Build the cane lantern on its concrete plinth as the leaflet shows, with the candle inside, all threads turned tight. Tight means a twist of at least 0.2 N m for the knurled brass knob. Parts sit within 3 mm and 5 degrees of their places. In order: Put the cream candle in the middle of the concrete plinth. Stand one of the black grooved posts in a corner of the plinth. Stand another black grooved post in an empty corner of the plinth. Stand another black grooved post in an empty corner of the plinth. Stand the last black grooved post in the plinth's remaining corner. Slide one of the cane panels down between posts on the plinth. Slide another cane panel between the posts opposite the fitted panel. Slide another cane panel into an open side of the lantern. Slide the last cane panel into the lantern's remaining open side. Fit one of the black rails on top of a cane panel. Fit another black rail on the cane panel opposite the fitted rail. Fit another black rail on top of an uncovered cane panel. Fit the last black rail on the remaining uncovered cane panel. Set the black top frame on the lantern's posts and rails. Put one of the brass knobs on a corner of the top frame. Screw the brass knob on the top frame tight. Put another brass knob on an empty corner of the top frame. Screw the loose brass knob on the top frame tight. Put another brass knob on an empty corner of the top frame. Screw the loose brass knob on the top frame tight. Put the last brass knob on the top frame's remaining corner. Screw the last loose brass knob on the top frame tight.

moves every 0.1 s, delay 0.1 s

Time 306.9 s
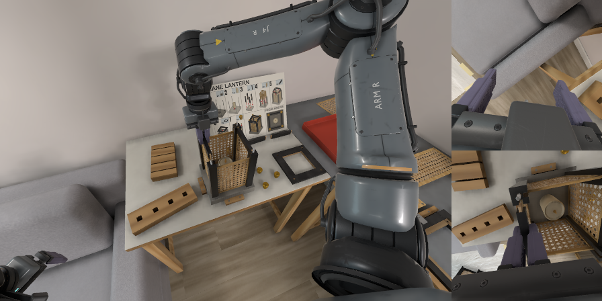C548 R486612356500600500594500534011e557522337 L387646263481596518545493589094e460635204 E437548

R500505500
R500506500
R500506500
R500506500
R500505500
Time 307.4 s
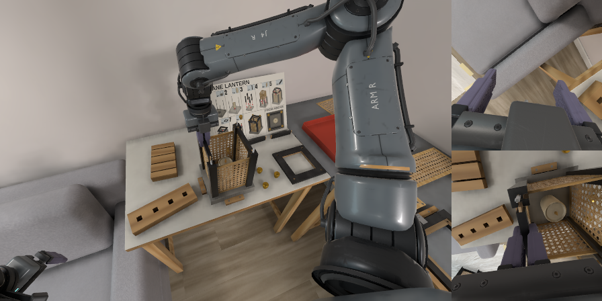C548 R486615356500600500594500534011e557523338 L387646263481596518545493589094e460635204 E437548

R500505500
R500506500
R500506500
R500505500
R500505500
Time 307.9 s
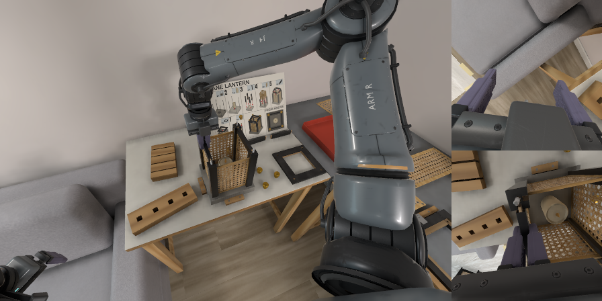C548 R486618356500600500594500534011e556525339 L387646263481596518545493589094e460635204 E437548

R500506500
R500506500
R500505500
R500503500
R500500500
hold
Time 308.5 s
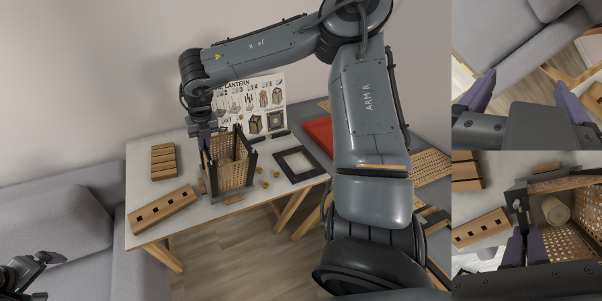C548 R486621356500600500594501534011e556526340 L387646263481596518545493589094e460635204 E437548

hold
hold
hold
hold
R500500500500500500515
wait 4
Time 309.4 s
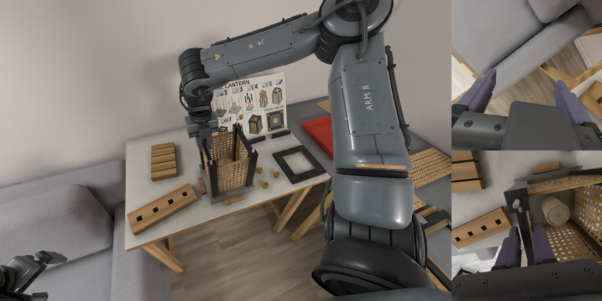C548 R486621356500600500594500534022e556526340 L387646263481596518545493589094e460635204 E437548

R500493500
R500483500501500499504
R503476502501498499500
R506473506500495500500
R514477515499487500500
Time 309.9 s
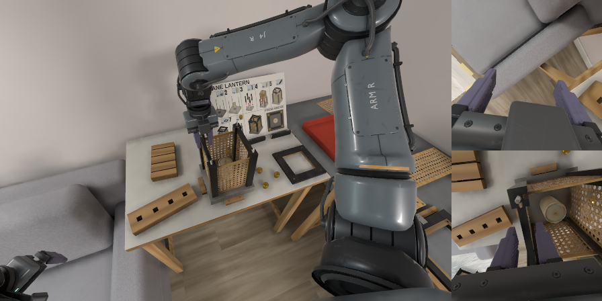C548 R486614356500600501594499535030e557523338 L387646263481596518545493589094e460635204 E437548

R524484525500479500500
R530489531500474500500
R532491534500472500500
R529493531500475500500
R524496526500479499500
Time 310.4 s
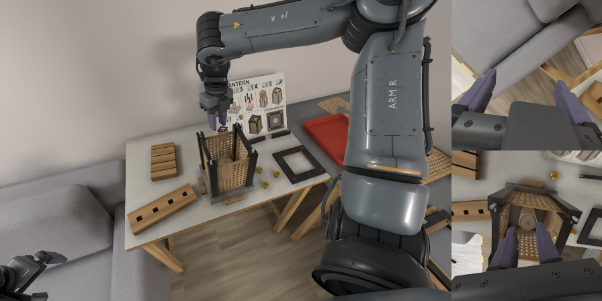C548 R497606368500600500577500564030e565519334 L387646263481596518545493589094e460635204 E437548

R518498519500483499500
R513499514501488500500
R509500510501492500500
R507500507500494500500
R509500509500492500500e503503503
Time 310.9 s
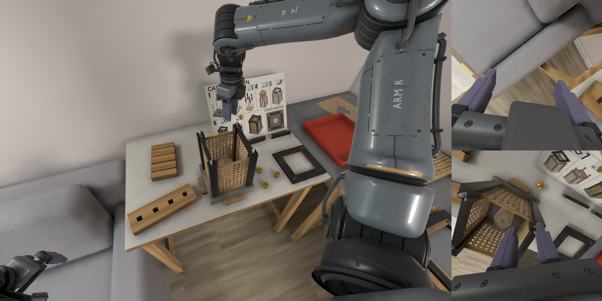C548 R508604380500600500551500586030e568518333 L387646263481596518545493589094e460635204 E437548

R512500513500489500500e505507505
R512500513500490500500e504506504
R509500509500493500500e502502502
R507500507500494500500
R507500507500494500500
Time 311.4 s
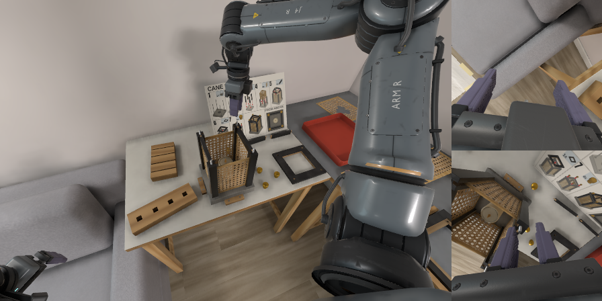C548 R514604386500600500536500593030e569520334 L387645263481596518545493589094e460635204 E437549

R506500507500494500500
R505500506500495500500
R505500505500496499500
R505501505501496499500
R505503506501495500500
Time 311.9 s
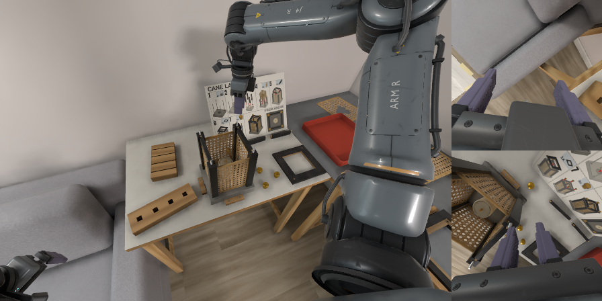C548 R517604389500600500526500596030e569519334 L387646263481596518545493589094e460635204 E437548

R507506507500495500500
R507508507500495500500
R505509506500495500500
R507517508500493500500
R511528511500491500500
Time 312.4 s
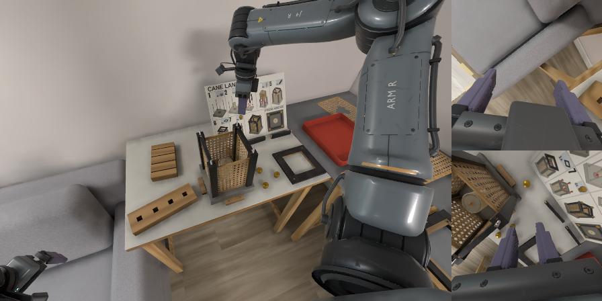C548 R520608393500600500517500599030e569521335 L387646263481596518545493589094e460635204 E437548

R515539515500488500500
R517549518500485500500
R518554519500484500500
R519554520500483501500
R519554520501483501500
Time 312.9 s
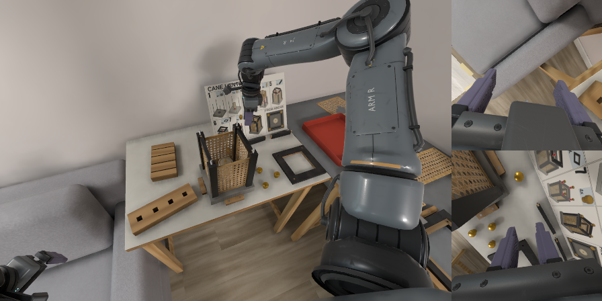C548 R528630401500600500493500600030e569531343 L387646263481596518545493589094e460635204 E437548

R518553519501484500500
R516547517501486500500
R513539514500489500500
R509529511500491500500
R507520508501494500500
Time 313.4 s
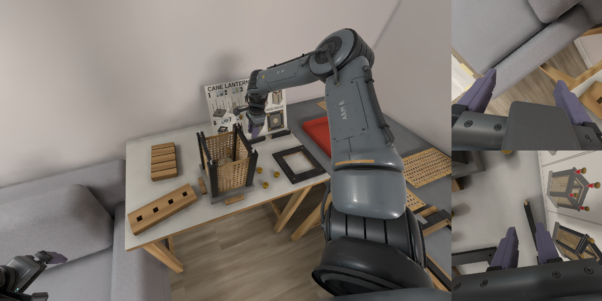C548 R538657411500600499465501594030e566546351 L387646263480596518545493589094e460635204 E437548

R503510505501497501500
R501503502
hold
hold
R499507500
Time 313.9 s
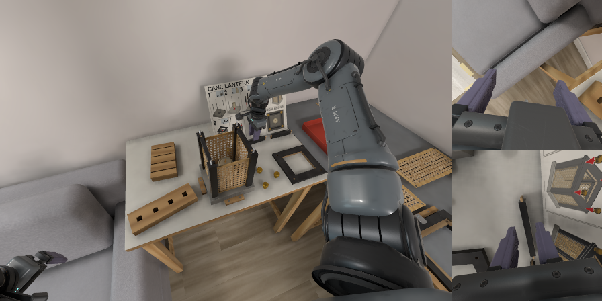C548 R540662413500600500460500592030e565549352 L387646263481596518545493589094e460635204 E437548

R499514500
R499519499
R499520500
R500518500
R500513500
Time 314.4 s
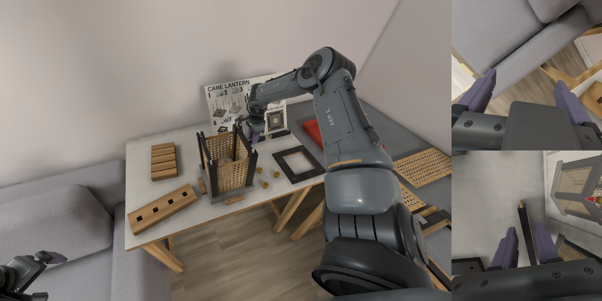C548 R539670413500600500460500592030e563554354 L387646263481596518545493589094e460635204 E437548

R500507500
hold
hold
R500500500500500500470
hold
hold
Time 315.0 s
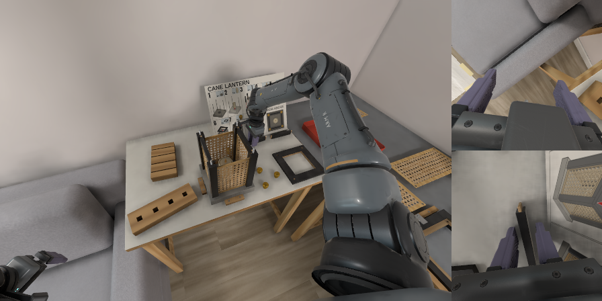C548 R539674413500600500460500592030e562557354 L387646263481596518545493589094e460635204 E437548

hold
hold
hold
hold
hold
R499490499
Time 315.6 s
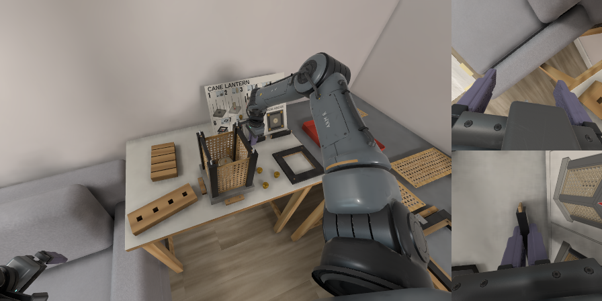C548 R539674413500600500460500592011e562557354 L387646263481596518545493589094e460635204 E437548

R497479497e506486496
R490467493e507478493
R485458487e506471490
R481450484500501499500e504466487
R480447482
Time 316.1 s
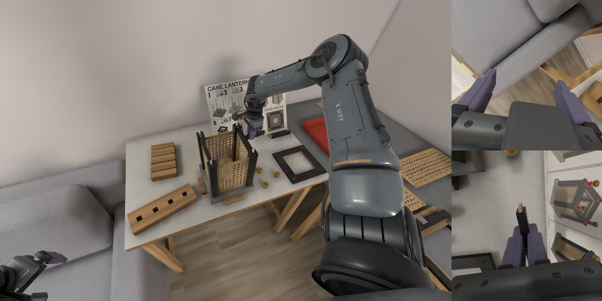C548 R534657409499600501460499592011e565547351 L387646263481596518545493589094e460635204 E437548

R480446482499501500500
R480447482499501500500
R480447482
R480447482499501499500
R481453483
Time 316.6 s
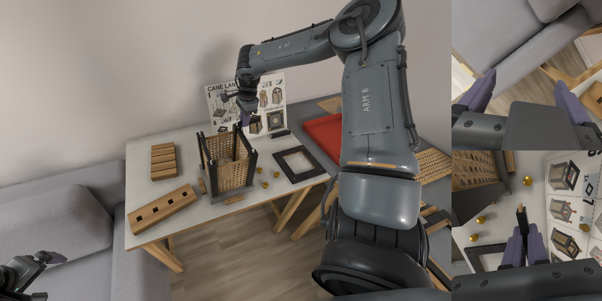C548 R523628399500600501462499592011e567529342 L387646263481596518545493589094e460635204 E437548

R482460485
R485470488500501500500e499489492
R489480490e503497498
R491488492e502501500
R492492493e500502501
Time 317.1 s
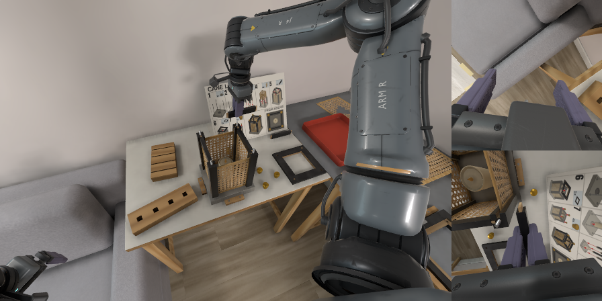C548 R516612392500600501463499593011e565520335 L387646263481596518545493589094e460635204 E437548

R489493491e500502501
R486493488500501500500e498499500
R488496489
R490498491
R486499488
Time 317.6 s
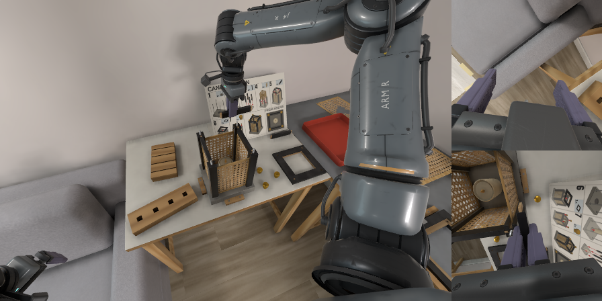C548 R509608387500600500464500593011e565520335 L387646263481596518545493589094e460635204 E437548

R478498482500501500500e494502502
R473498477e493505504
R473498475499501500500
R478498480
R484499486500501500500
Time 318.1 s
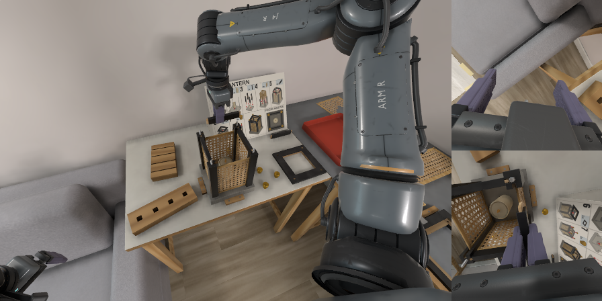C548 R497606376500600500465500594011e561521336 L387646263481596518545493589094e460635204 E437549

R492500493
hold
R500500500
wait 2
R500502500
R500505500
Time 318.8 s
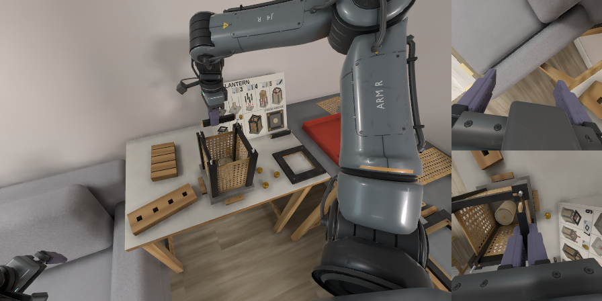C548 R494607373500600500466500594011e558520335 L387646263481596518545493589094e460635204 E437548

R500506500
R500506500
R500505500
R500505500
R500506500
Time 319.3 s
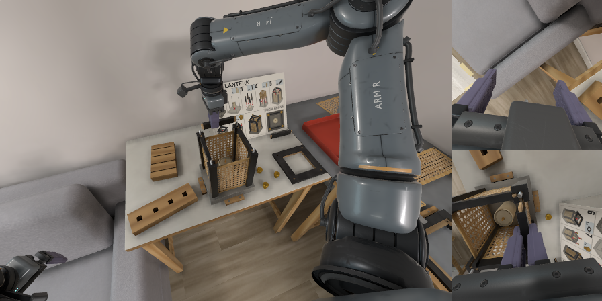C548 R494609373500600500466500594011e558521336 L387646263481596518545493589094e460635204 E437548

R499506500
R499505500
R500505500
R500506500
R500506500
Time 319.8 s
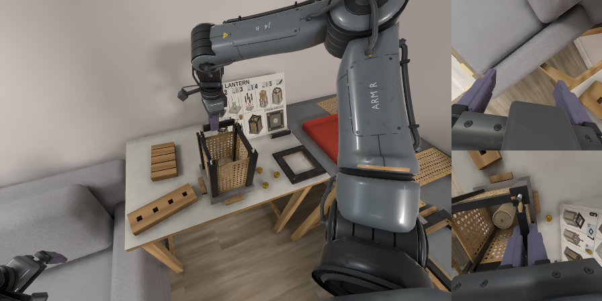C548 R494613373500600500466500594011e558522337 L387646263481596518545493589094e460635204 E437548

R500505500
R500505500
R500506500
R500506500
R500505500
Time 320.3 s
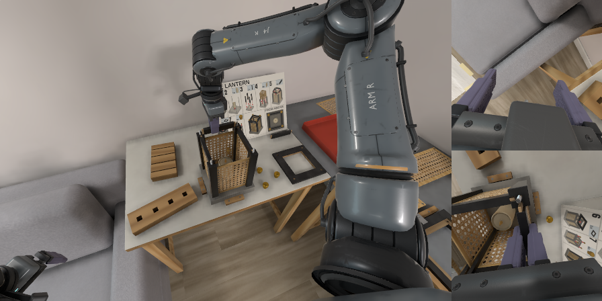C548 R494616373500600500466500594011e558524339 L387646263481596518545493589094e460635204 E437548

R500505500
R500505500
R500506500
R500506500
R500506500
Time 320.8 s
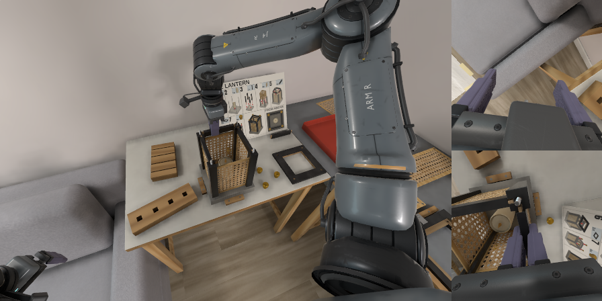C548 R494619373500600500466500594011e558525339 L387646263481596518545493589094e460635204 E437548

R500505500
R500505500
R500504500
R500500500
hold
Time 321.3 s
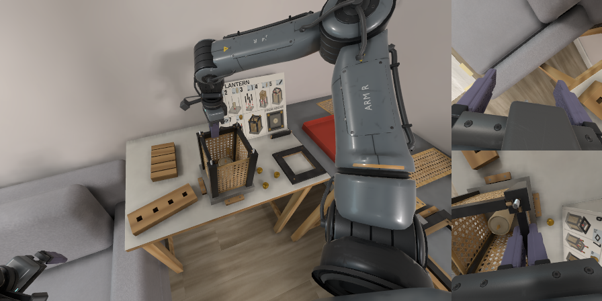C548 R494621373500600500466500594011e558526340 L387646263481596518545493589094e460635203 E437548

hold
hold
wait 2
R500500500500500500515
R501500500
hold
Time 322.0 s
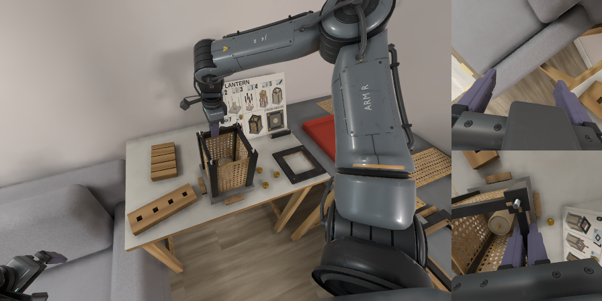C548 R494621373500600500466500594011e558526340 L387646263481596518545493589094e460635204 E437548

hold
hold
hold
hold
R500493500
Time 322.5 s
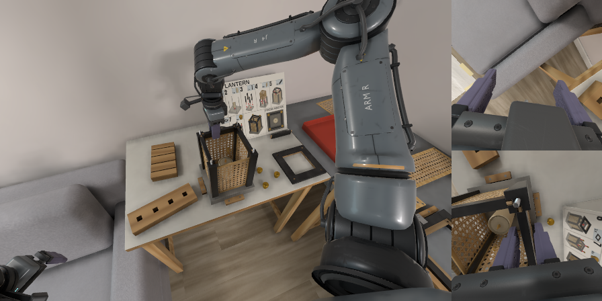C548 R494621373500600500466500594026e558526340 L387646263481596518545493589094e460635204 E437548

R502484501500500500504
R506478505
R512475508
R515480509
R514488509
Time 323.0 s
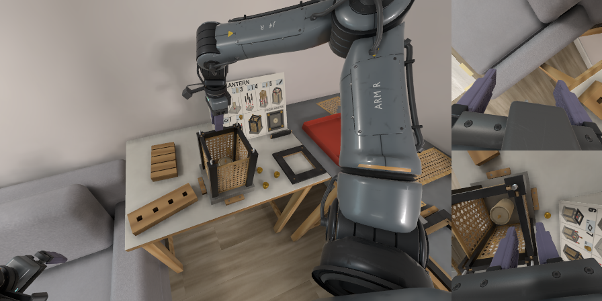C548 R497611375500600500466500594030e560522337 L387646263481596518545493589094e460635204 E437548

R513494508
R512495508
R515495510
R518495512
R516496510
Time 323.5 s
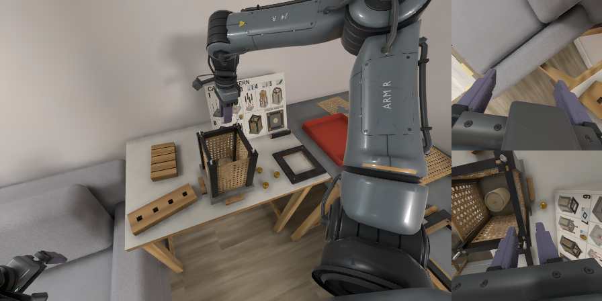C548 R504607380500600500466500594030e565521336 L387646263481596518545493589094e460635204 E437548

R511498507
R508499505
R507500505
R507500505
R508500505
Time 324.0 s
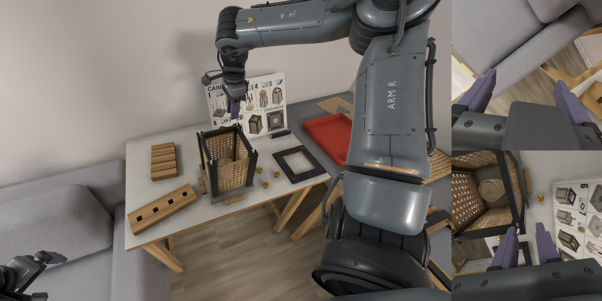C548 R511606384500600500466500594030e568521336 L387646263481596518545493589094e460635204 E437548

R509500506
R510500507
R511500507
R512500508
R511501507
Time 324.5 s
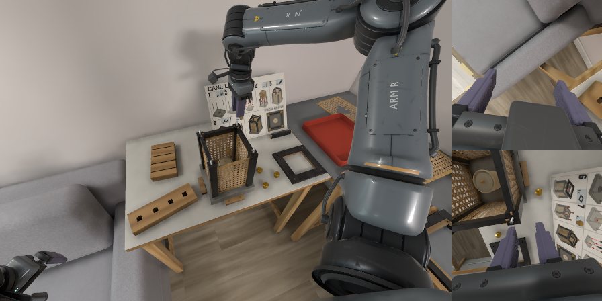C548 R516606388500600500466500594030e570521335 L387646263481596518545493589094e460635204 E437548

R509502506
R512507508
R518515512
R526525517
R533533521
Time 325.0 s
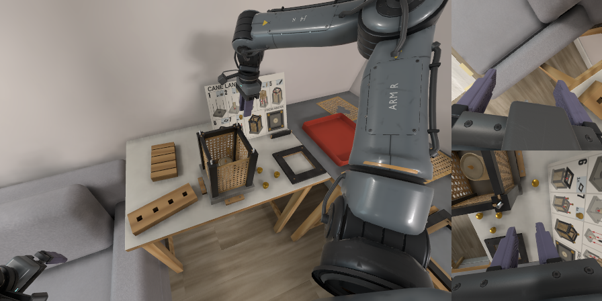C548 R524611393500600500466500594030e573523337 L387646263481596518545493589094e460635204 E437548

R537537524e516524513
R539539525
R539539525
R538539525
R538539525
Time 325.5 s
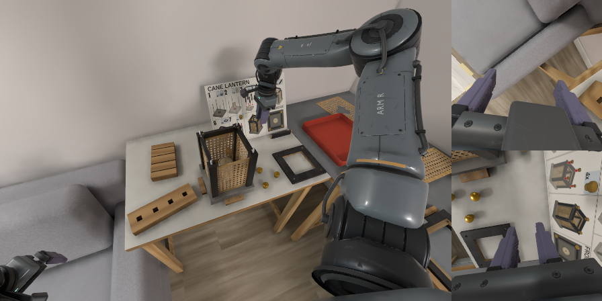C548 R545632407500600500466500594030e580535343 L387646263481596518545493589094e460635204 E437548

R539539526
R538539526
R538539525
R534535523
R529529519
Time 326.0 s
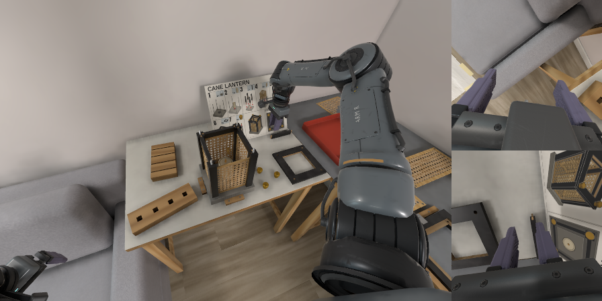C548 R566653420500600499466501594030e580551350 L387646263481596518545493589094e460635204 E437548

R522522515
R515515511
R508508507
R502503503
hold
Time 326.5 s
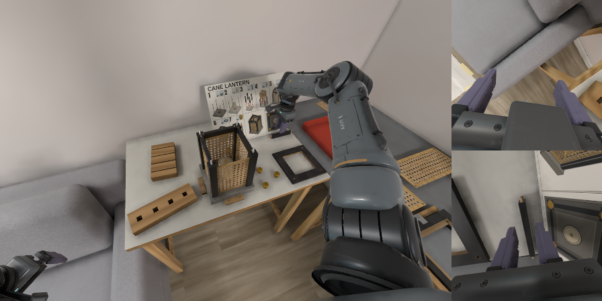C548 R575662427500600500466500594030e577561353 L387646263481596518545493589094e460635204 E437548

hold
R500506499
R500513499500501500500
R500519499
R500521500
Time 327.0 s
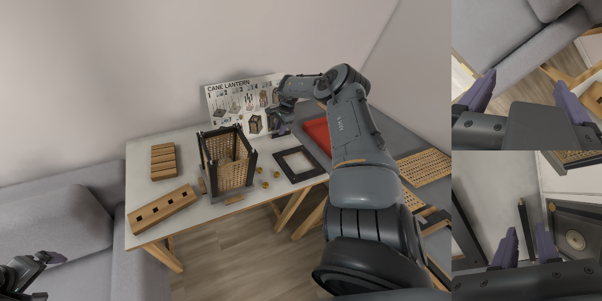C548 R575666426500600500467500594030e577563354 L387646263481596518545493589094e460635204 E437548

R500518500
R500513500
R500507500
hold
R499500500
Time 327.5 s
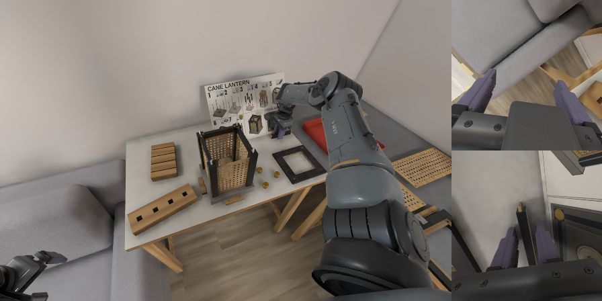C548 R575673426500600500467500594030e575568355 L387646263481596518545493589094e460635204 E437548

R499500500500500501470
hold
hold
hold
hold
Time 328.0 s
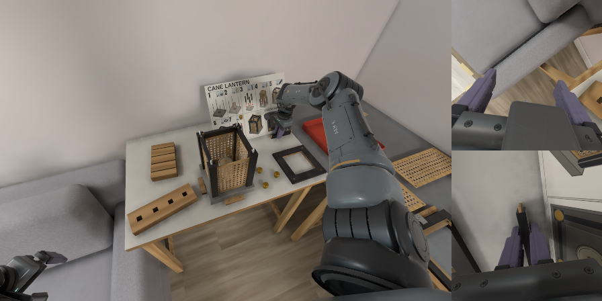C548 R575673426499600500467500594016e576568354 L387646263481596518545493589094e460635204 E437548

hold
hold
hold
R499492498
R497483496
R491479491
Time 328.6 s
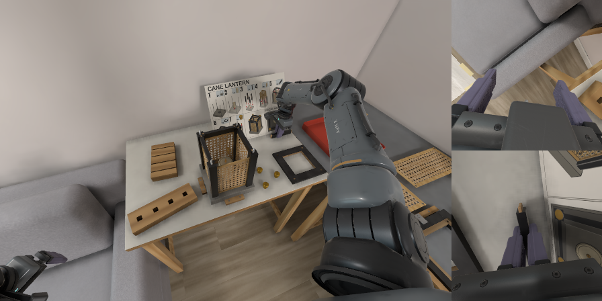C548 R575672426499600500467500594011e576567354 L387646263481596518545493589094e460635204 E437548

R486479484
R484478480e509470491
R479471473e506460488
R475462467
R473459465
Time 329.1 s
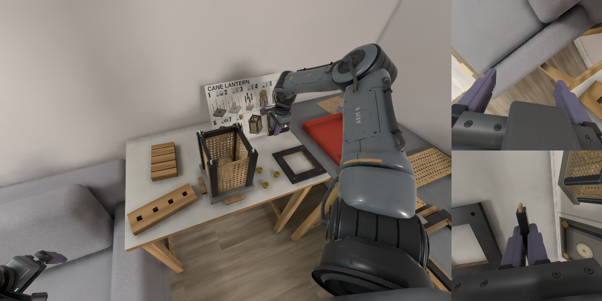C548 R567659416500600500467499594011e582551350 L387645263481596518545493589094e460635204 E437549

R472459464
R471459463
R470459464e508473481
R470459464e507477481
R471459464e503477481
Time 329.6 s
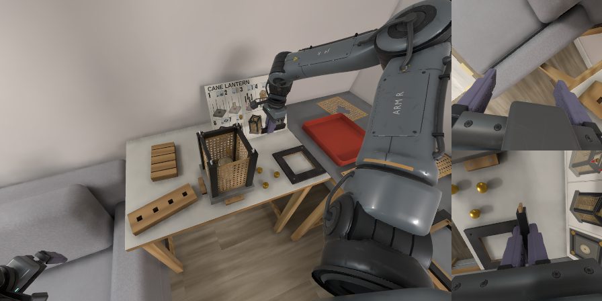C548 R550635395499600501467499594012e588531338 L387646263481596518545493589094e460635204 E437548

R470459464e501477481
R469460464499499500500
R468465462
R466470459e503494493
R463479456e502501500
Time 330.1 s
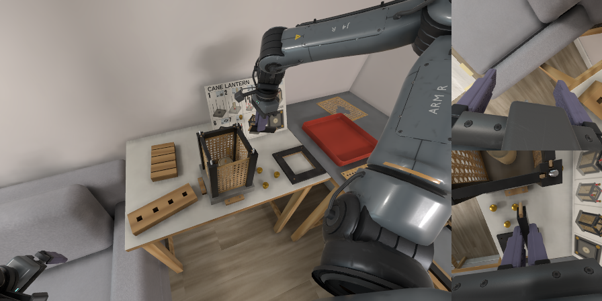C548 R534614374500600501466499594011e589519327 L387646263481596518545493589094e460635204 E437548

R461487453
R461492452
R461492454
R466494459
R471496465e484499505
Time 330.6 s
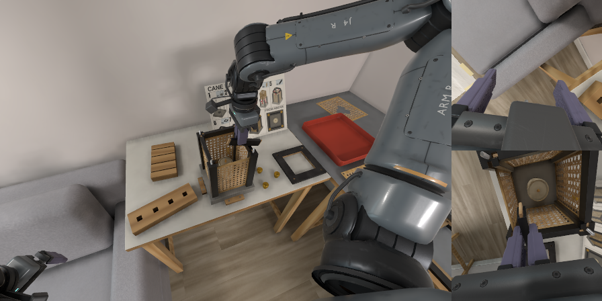C548 R515607349500600501466499594011e586517327 L387646263481596518545493589094e460635204 E437548

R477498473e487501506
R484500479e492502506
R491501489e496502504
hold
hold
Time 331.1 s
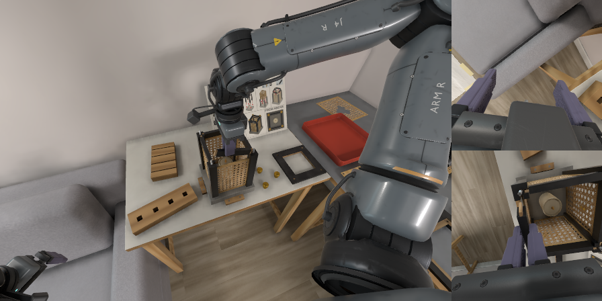C548 R506607339500600500466500594011e579516329 L387646263481596518545493589094e460635204 E437548

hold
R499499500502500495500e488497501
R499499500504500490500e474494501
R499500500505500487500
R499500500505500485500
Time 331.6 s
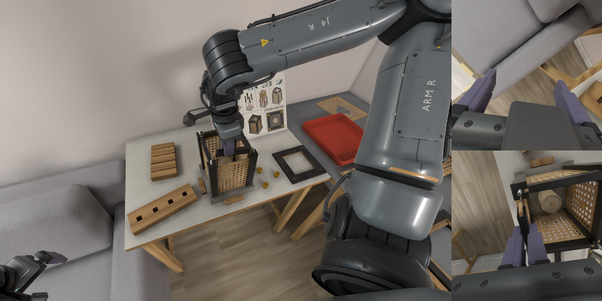C548 R506606339509600504466500594011e574515329 L387645263481596518545493589094e460635204 E437549

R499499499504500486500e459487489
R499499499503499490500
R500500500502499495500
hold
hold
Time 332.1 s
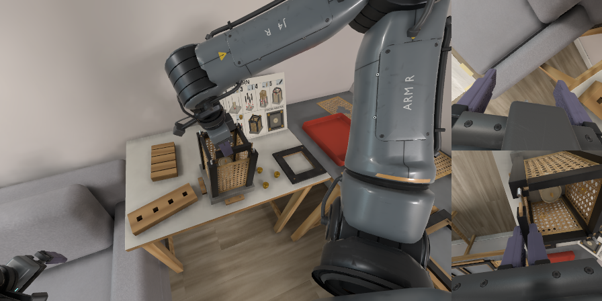C548 R506606339527596510465500594011e556509324 L387645263480596518545493589094e460635204 E437548

hold
hold
R500502500
R500505500
R500506500500501500500
R500505500
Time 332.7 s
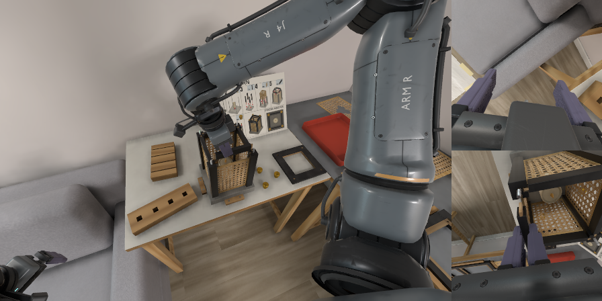C548 R506607339527596510466500594011e556510325 L387645263481596518545493589094e460635204 E437548

R500505500
R500506500
R500506500
R500505500
R500505500
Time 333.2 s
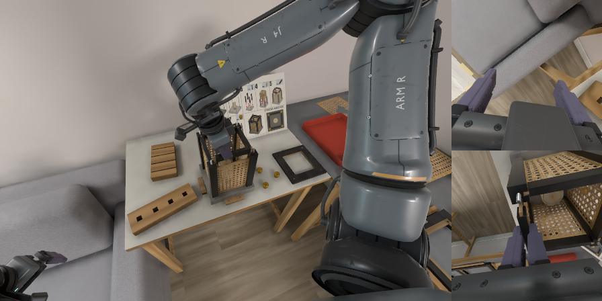C548 R506611339527596510466500594011e555511326 L387645263481596518545493589094e460635204 E437548

R500506500
R500506500e499505506
R500505500e499505506
R500505500e499504505
R500506500e499505505
